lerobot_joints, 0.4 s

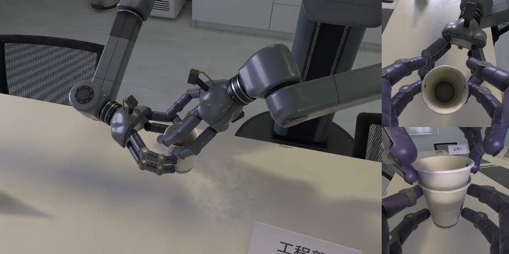R joints 46 71 -75 68 -8 74 152, 644 -360 110, 26 94 -21, 97 -26 0, 61, tips 22 -41 176, 22 40 176, -22 36 175, -22 -36 175. L joints 79 -3 -82 53 -77 53 -130, 647 -365 184, 5 -70 -71, -100 -7 0, 63, tips 22 42 176, 22 -40 175, -22 -43 176, -22 43 176. Torso joints 553. Camera 1202 -185 773, -69 -18 -70, -25 97 0
{"right_j1.pos": 46.3, "right_j2.pos": 71.0, "right_j3.pos": -75.3, "right_j4.pos": 68.2, "right_j5.pos": -7.9, "right_j6.pos": 74.4, "right_j7.pos": 151.8, "right_grip.pos": 41, "right_thumb_x.pos": 22.1, "right_thumb_y.pos": -40.7, "right_thumb_z.pos": 175.9, "right_index_x.pos": 22.1, "right_index_y.pos": 40.0, "right_index_z.pos": 175.9, "right_middle_x.pos": -22.1, "right_middle_y.pos": 35.6, "right_middle_z.pos": 174.9, "right_ring_x.pos": -22.1, "right_ring_y.pos": -35.8, "right_ring_z.pos": 175.0, "left_j1.pos": 78.7, "left_j2.pos": -2.8, "left_j3.pos": -81.8, "left_j4.pos": 52.9, "left_j5.pos": -77.2, "left_j6.pos": 52.8, "left_j7.pos": -130.2, "left_grip.pos": 41, "left_thumb_x.pos": 22.1, "left_thumb_y.pos": 41.5, "left_thumb_z.pos": 176.0, "left_index_x.pos": 22.1, "left_index_y.pos": -40.2, "left_index_z.pos": 175.4, "left_middle_x.pos": -22.1, "left_middle_y.pos": -43.2, "left_middle_z.pos": 176.0, "left_ring_x.pos": -22.1, "left_ring_y.pos": 42.9, "left_ring_z.pos": 175.5, "t1.pos": 553.4}

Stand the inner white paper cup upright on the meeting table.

{"right_j1.pos": 46.3, "right_j2.pos": 71.0, "right_j3.pos": -75.3, "right_j4.pos": 68.2, "right_j5.pos": -7.8, "right_j6.pos": 74.4, "right_j7.pos": 151.8, "right_grip.pos": 30, "right_thumb_x.pos": 22.1, "right_thumb_y.pos": -36.7, "right_thumb_z.pos": 175.2, "right_index_x.pos": 22.1, "right_index_y.pos": 34.7, "right_index_z.pos": 175.2, "right_middle_x.pos": -22.1, "right_middle_y.pos": 35.0, "right_middle_z.pos": 174.8, "right_ring_x.pos": -22.1, "right_ring_y.pos": -35.0, "right_ring_z.pos": 174.8, "left_j1.pos": 83.3, "left_j2.pos": -3.0, "left_j3.pos": -79.9, "left_j4.pos": 53.2, "left_j5.pos": -76.1, "left_j6.pos": 56.4, "left_j7.pos": -127.6, "left_grip.pos": 42, "left_thumb_x.pos": 22.1, "left_thumb_y.pos": 41.2, "left_thumb_z.pos": 176.0, "left_index_x.pos": 22.1, "left_index_y.pos": -41.2, "left_index_z.pos": 175.4, "left_middle_x.pos": -22.1, "left_middle_y.pos": -40.0, "left_middle_z.pos": 176.0, "left_ring_x.pos": -22.1, "left_ring_y.pos": 39.9, "left_ring_z.pos": 176.6, "t1.pos": 553.4}
